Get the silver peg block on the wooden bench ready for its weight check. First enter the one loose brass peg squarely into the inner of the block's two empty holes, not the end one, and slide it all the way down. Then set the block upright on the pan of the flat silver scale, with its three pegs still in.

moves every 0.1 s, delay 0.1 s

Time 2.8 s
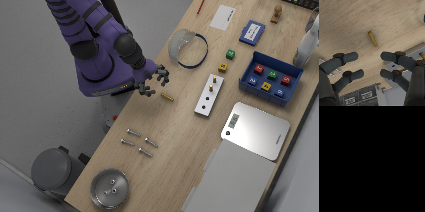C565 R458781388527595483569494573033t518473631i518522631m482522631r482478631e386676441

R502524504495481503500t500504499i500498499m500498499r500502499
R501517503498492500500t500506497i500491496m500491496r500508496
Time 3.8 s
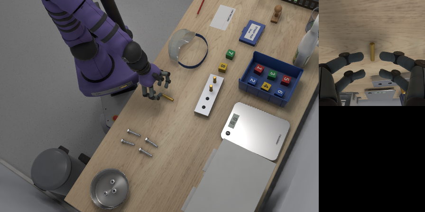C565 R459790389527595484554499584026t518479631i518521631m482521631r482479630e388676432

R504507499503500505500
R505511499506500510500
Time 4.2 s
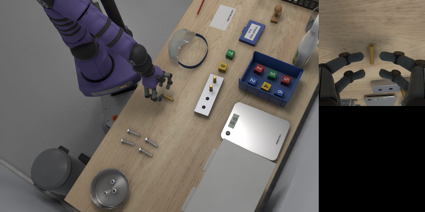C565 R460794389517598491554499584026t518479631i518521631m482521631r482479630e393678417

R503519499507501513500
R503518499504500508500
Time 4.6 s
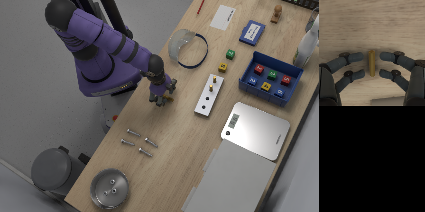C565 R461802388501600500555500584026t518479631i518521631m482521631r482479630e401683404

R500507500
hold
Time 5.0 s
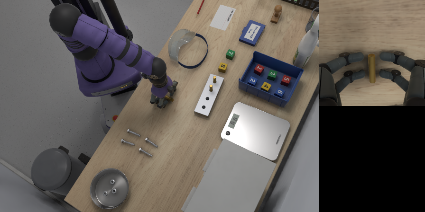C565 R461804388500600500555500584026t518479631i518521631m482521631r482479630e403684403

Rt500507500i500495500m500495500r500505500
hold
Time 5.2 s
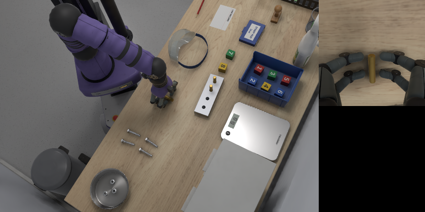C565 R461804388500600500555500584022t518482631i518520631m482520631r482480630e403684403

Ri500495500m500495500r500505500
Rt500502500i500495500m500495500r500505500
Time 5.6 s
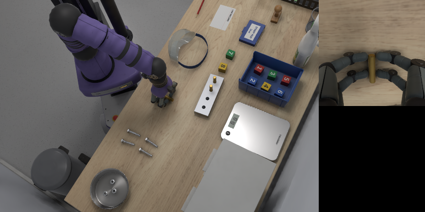C565 R461804388500600500555500584011t518487631i518514631m482514631r482486631e403684403

Rt500500499i500498499m500498499r500502499
Rt500503497i500493496m500493496r500507496
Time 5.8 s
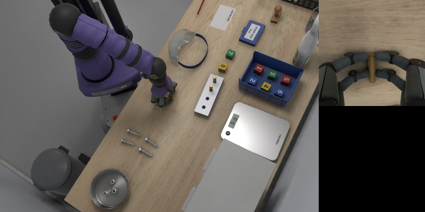C565 R461804388500600500555500584009t518487631i518513631m482513631r482487631e402684403

Rt500507495i500488492m500488492r500512492
Rt500508495i500487492m500486492r500514492
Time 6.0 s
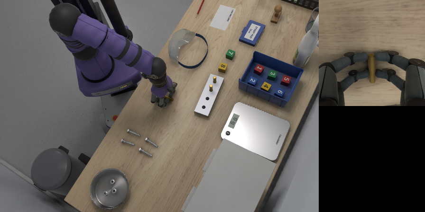C565 R461804388500600500555500584008t518487630i518512630m482512630r482488630e403684403

hold
Rm500488493
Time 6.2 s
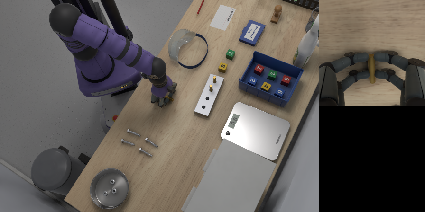C565 R461804388500600500555500584007t518488630i518511629m482511629r482488630e403684403

Ri500489494
hold
R500499500
R500493500
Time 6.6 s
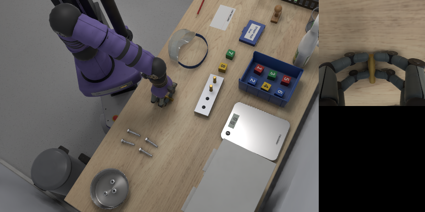C565 R461804388500600500555500584007t518488630i518511629m482511629r482488630e403684403

R502486500501501499500
R507477499505508495500
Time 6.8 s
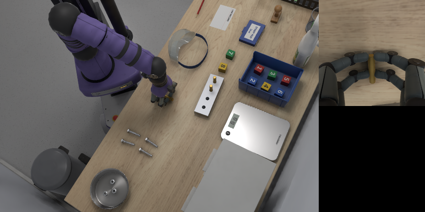C565 R462800388502600502557498582007t518488630i518511629m482511629r482489630e401683404

R512471497510516492500
R516472497516523489500
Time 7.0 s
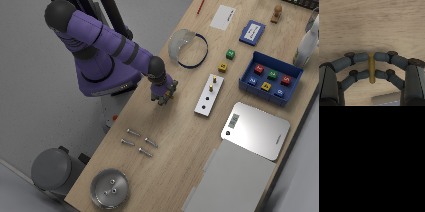C565 R464795388507599507565490576007t518488630i518511629m482511629r482488630e397682406

R520477497522529486500e482502485
R523481495526531487500
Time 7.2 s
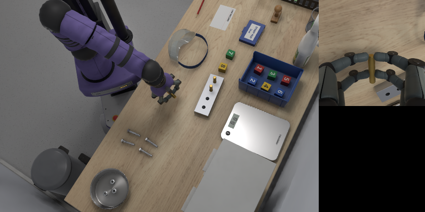C565 R469789387521596520577471557007t518488630i518511629m482511629r482489630e393682403

R526484495529531489500
R529487496532529491500
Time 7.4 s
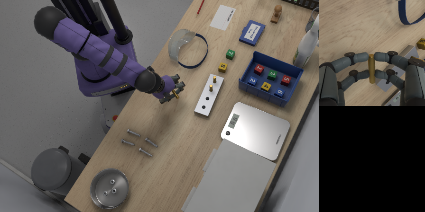C565 R475785386536588532584455529007t518488630i518511629m482511629r482488630e391684397

R529489495534527493500
R529492495535524495500
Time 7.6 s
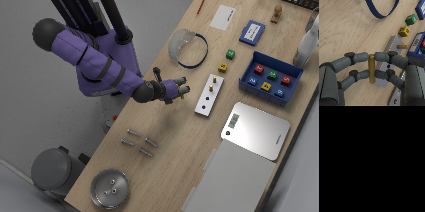C565 R482782385549575544584446499007t518488630i518511629m482511629r482488630e389689387

R530495496537522497500
R529499496539520499500
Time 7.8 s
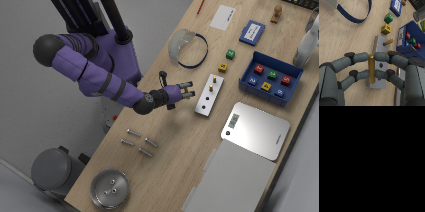C565 R489780384560559554579447470007t518488630i518511629m482511629r482488630e388696377

R527501497540517500500
R525504498541513501500
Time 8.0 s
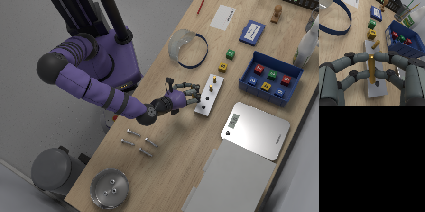C565 R496780384568541561573460445007t518488630i518511629m482511629r482488630e388706367

R523506498541510501500
R519508498535506501500
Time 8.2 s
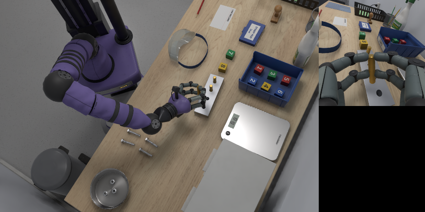C565 R502781383574516566568485428007t518488630i518511629m482511629r482489630e390719357

R514509499527503501500
R510511501515502501500
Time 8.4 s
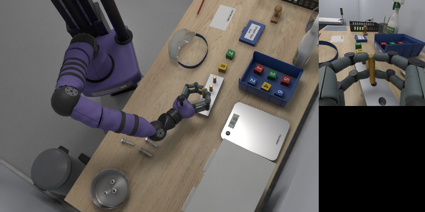C565 R505782382575507566567496426007t518488630i518511629m482511629r482489630e392729352

R506511501505501500500
R502506501501500500500
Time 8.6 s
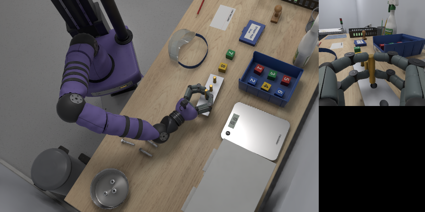C565 R506785383575503566566500425007t518488630i518511629m482511629r482489630e393733350

hold
hold
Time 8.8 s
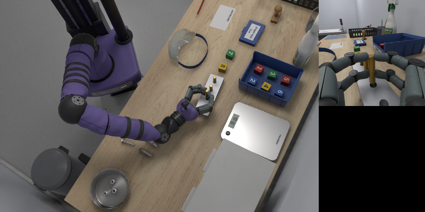C565 R506785383575503566566500425007t518488630i518511629m482511629r482489630e393733350

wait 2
R500501499
R501502499r500513491
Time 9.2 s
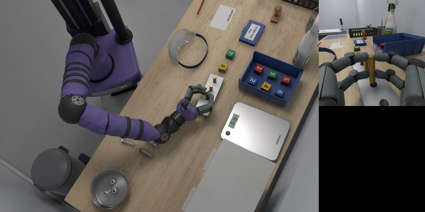C565 R506785382575504566566500425007t518488630i518511629m482511629r482489630e393733350

R501503499
R500504499
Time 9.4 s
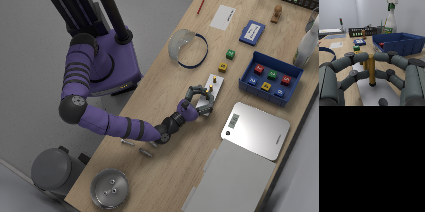C565 R506786382575503566566500425007t518488630i518511629m482511629r482489629e394734350

R500505500
R500505500
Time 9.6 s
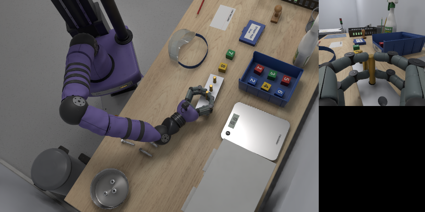C565 R506788382575503566566500425007t518488630i518511629m482511629r482489629e394735350

R500505500
R500505500
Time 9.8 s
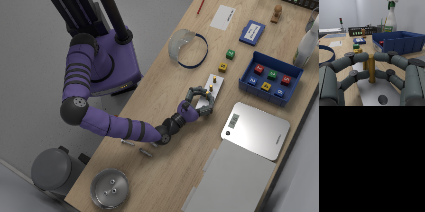C565 R506789382575503566566500425007t518488629i518511629m482511629r482489629e394736349

R500505500
R500505500
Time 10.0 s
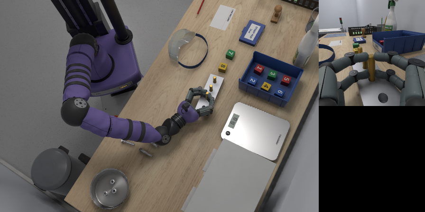C565 R506790382575503566566500425007t518488629i518511629m482511629r482489629e394737349

R500503500
R500501500
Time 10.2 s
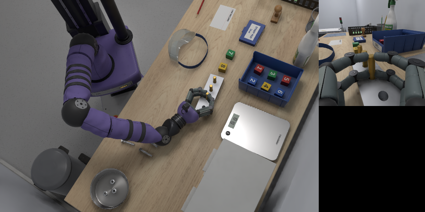C565 R506791382575503566566500425007t518488629i518511629m482511629r482489629e394737349

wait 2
Rt500503498i500494497m500494497r500507496
Rt500499500i500499500m500499500r500501500
Ri500501500m500501500r500499500
Rt500499500i500502500m500501500r500499500
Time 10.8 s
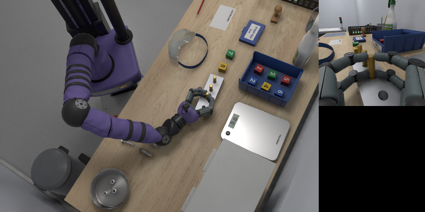C565 R506791382575504566566500425009t518486630i518511630m482512630r482487630e394737349

Rt500498499i500502499m500502499r500499499
Rt500497500i500502500m500503500r500498500
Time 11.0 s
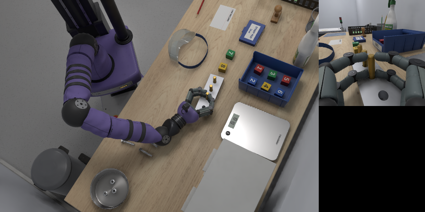C565 R506791382575504566566500425011t518486630i518513630m482513630r482486630e394737349

Rt500494500i500506500m500507500r500494500
Rt500496501i500506501m500508501
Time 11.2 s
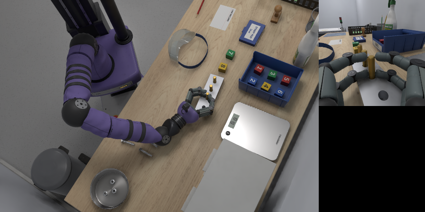C565 R506791382575504566566500425014t518484630i518514629m482514630r482485630e394737349

Rm500508501
Rm500506501
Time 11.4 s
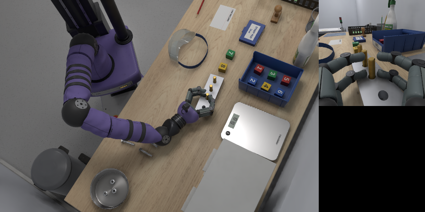C565 R506791382575504566566500425022t518480630i518519630m482520630r482481630e394737349

hold
hold
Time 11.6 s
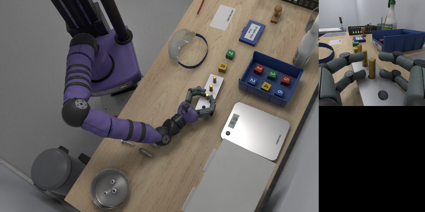C565 R506791382575504566566500425023t518480630i518519630m482523631r482481630e394737349

Rm500501500
Rm500499500
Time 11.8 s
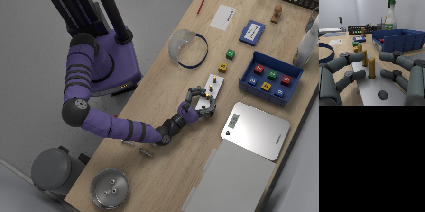C565 R506791382575504566566500425023t518480630i518519630m482523631r482481630e394737349

hold
Rm500498500
Rm500498500
R499497499m500497500
R497492498
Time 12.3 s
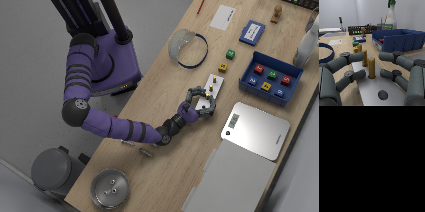C565 R506791382575504566566500425023t518480630i518519630m482522631r482480630e394737349

R495486496498500501500t500494500i500507500m500505500r500494500
R493479494494499503500t500487502i500512500m500511500r500488501
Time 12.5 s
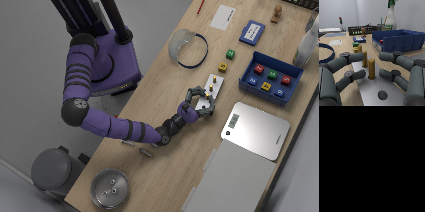C565 R506788381575504566566500425023t518480630i518519630m482520631r482480630e393734350

R494477495489498507500t500485505i500517507m500516507r500483508
R496481497483497511500t500486511i500518515m500518515r500482515
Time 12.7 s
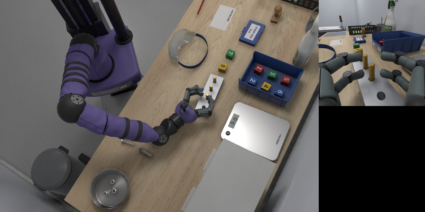C565 R504784380574511566567498426039t518472632i518527631m482527631r482473631e393724354

R499484499478496514500t500484513i500515513m500515513r500485513
R500486500476495515500t500484510i500518509m500518509r500483509
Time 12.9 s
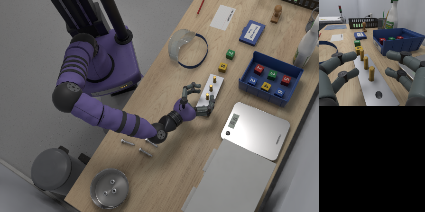C565 R503780379570528565569494428061t518462639i518540641m482540641r482460641e395712363

R501489501476493516500t500483505i500518503m500518503r500482503
R502492501476492517500t500481501i500519501m500519501r500481501
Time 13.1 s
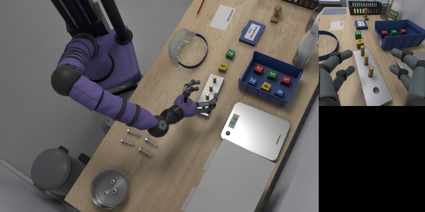C565 R503778379563548561573490433082t518452646i518549646m482549646r482451646e400703372

R503494502476491518500t500480500i500518500m500518500r500481500
R503496503476489519500t500486501i500516500m500515500r500484500
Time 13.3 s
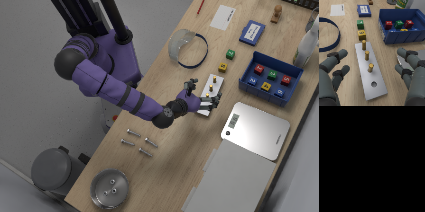C565 R503777379547570553580490441112t518436647i518564647m482564647r482436647e407698381

R504500503477489518500t500492500i500510500
R504503502481490517500t500495500m500504500
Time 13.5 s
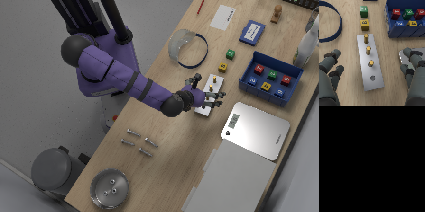C565 R503777379536582546585492448126t518429647i518572646m482572647r482427647e413696387

R502504502485493514500
R501506501490495509500
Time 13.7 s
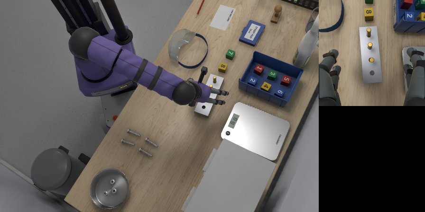C565 R504778379522590537589497455126t518427647i518574646m482574647r482426647e419696391

R501504501495497505500
Rt500501500
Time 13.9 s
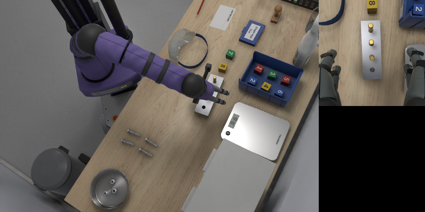C565 R504779379515594532591499458126t518425647i518574646m482574647r482426647e421697392

R500501501
hold
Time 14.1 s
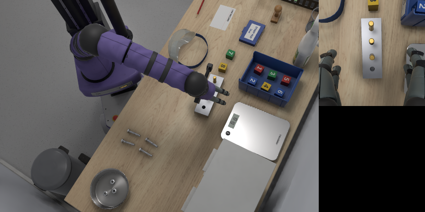C565 R504780379514594531591500458126t518426647i518574646m482574647r482426647e422697392

hold
hold
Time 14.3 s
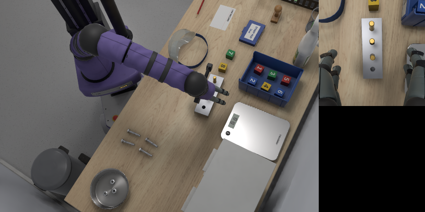C565 R504780380514594531591500458126t518426647i518574646m482574647r482426647e422697392

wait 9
R501504502t500503500i500497500m500497500r500503500
R502508504t500508500i500491500m500492500r500509500
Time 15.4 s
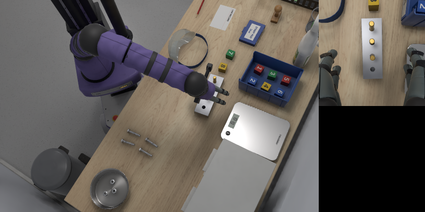C565 R504780380514594531591500458126t518427647i518574646m482574647r482426647e422697392

R502512505t500512500i500488500m500488500r500512500
R502514505t500510500i500489500m500489500r500511500
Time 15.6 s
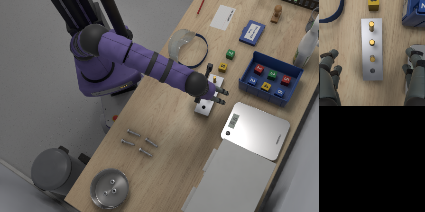C565 R505782381514594531591500458120t518432647i518568647m482568647r482432647e423698392

R502515504t500508500i500489500m500489500r500510500
R501516503t500505500i500489500m500489500r500511500
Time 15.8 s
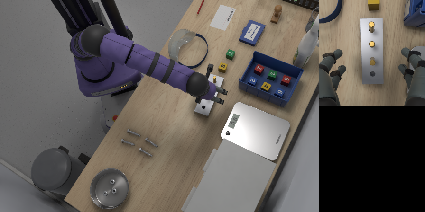C565 R505786382514594531591500458106t518439647i518561647m482561647r482439647e424699391

R501516502t500505500i500489500m500489500r500511500
R500516501t500505500i500489500m500489500r500510500
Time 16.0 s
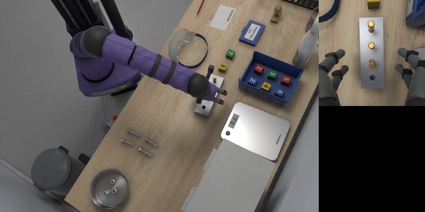C565 R505789382514594531591500458095t518443647i518554647m482554647r482446647e425700390

R500516501t500507500i500495500m500496500r500504500
R500515501t500508500i500495500m500496500r500504500
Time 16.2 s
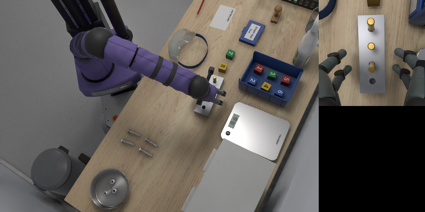C565 R505793382514594531591500458086t518446647i518548647m482548647r482451647e425701390

R500513500t500508500m500497500r500504500
R500510500i500485499m500485499r500515499
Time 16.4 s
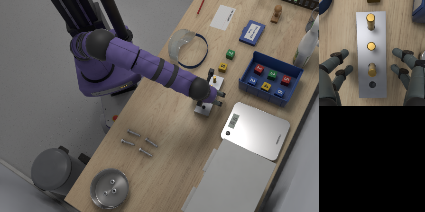C565 R505797383514594531591500458077t518452647i518545647m482546647r482453647e426702389

R500505500t500498500i500499500m500499500r500501500
Rt500501500m500501500r500499500
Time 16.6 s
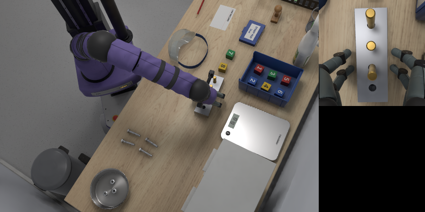C565 R506798383514594531591500458069t518454647i518539646m482541647r482458647e426702389

hold
Rt500504500i500495500m500495500r500505500
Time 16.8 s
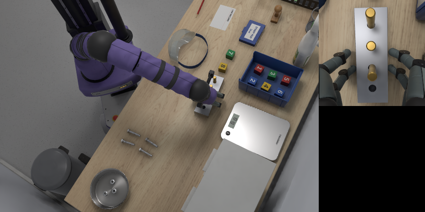C565 R506798383514594531591500458073t518454647i518543647m482542647r482459647e426702389

Rt500504500i500495500m500495500
Rt500504500i500495500
